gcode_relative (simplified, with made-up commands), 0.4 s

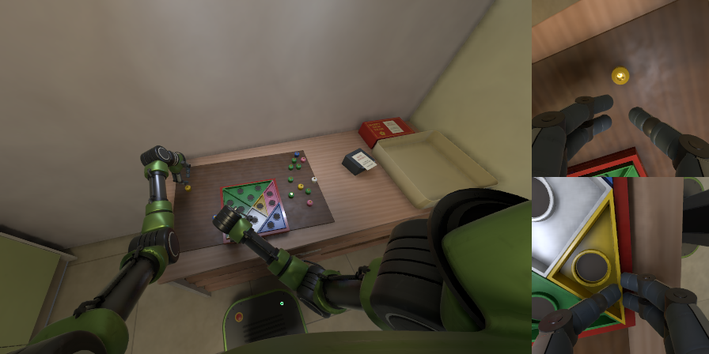R 420 36 46, -19 0 -98, -98 5 19, 0, tips 0 -7 144, 12 7 146, -12 7 146. L 735 222 119, 0 0 -100, 87 -50 0, 16, tips 0 17 145, 12 -16 146, -12 -16 146. Base. Camera 106 -18 868, 58 -15 -80, -25 -97 0

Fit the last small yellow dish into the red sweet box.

T1 G91 G1 X0.5 Y0.2 Z0.8 A0.0 B0.0 C0.0 S5.2
T1 M100 (thumb) 0.0 -16.5 5.3
T1 M100 (index) 0.0 16.0 4.7
T1 M100 (middle) 0.0 16.2 4.5
T2 G91 G1 X-0.2 Y0.2 Z0.9 A0.0 B0.1 C-1.4 S33.3
T2 M100 (thumb) 0.0 3.0 0.0
T2 M100 (index) 0.0 -3.0 0.0
T2 M100 (middle) 0.0 -2.5 0.0
